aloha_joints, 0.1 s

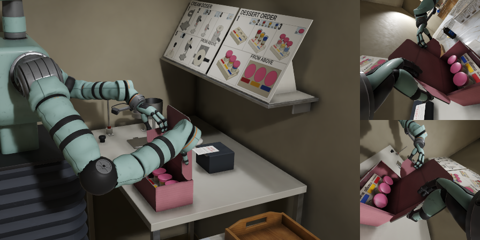R joints 13 50 -14 103 110 -61 -43, 447 -233 191, 30 30 -91, 32 86 39, 51, tips 12 7 104, 18 70 105, 3 71 105. L joints 37 35 -48 107 61 -45 2, 449 -4 192, 31 -30 -90, -32 86 -40, 54, tips 12 -4 104, 18 -70 105, 4 -71 105. Torso joints 378. Base. Camera -151 -1417 765, 41 85 -33, 90 -44 1
[0.639, 0.617, -0.843, 1.865, 1.067, -0.779, 0.027, 0.67, 0.012, -0.004, 0.104, 0.018, -0.070, 0.105, 0.004, -0.071, 0.105, 0.222, 0.872, -0.239, 1.803, 1.921, -1.066, -0.758, 0.64, 0.012, 0.007, 0.104, 0.018, 0.070, 0.105, 0.003, 0.071, 0.105, 0.378, 0.000, 0.000, 0.000]

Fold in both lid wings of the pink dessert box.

[0.648, 0.612, -0.855, 1.872, 1.072, -0.798, 0.035, 0.56, 0.013, -0.010, 0.104, 0.018, -0.065, 0.105, 0.004, -0.066, 0.105, 0.218, 0.876, -0.247, 1.821, 1.917, -1.071, -0.754, 0.53, 0.013, 0.012, 0.104, 0.018, 0.065, 0.105, 0.003, 0.066, 0.105, 0.378, 0.000, 0.000, 0.000]
